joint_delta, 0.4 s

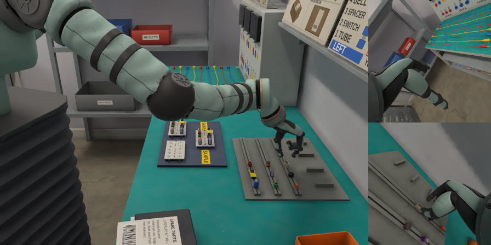R joints -5 56 8 73 45 -68 79, 327 -699 55, 0 1 -100, 36 -93 -1, 12, tips 12 22 104, 12 56 105, 5 37 62. L joints 49 13 -21 96 53 -123 78, 554 82 255, 0 0 -100, -100 0 0, 81, tips 13 10 103, 18 -89 104, 3 -89 105. Torso joints 308. Base. Camera -493 -743 511, 84 35 -42, 38 -92 -2

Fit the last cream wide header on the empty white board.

R504497496494493505500501t500500500i500500500m500500500 B500500500
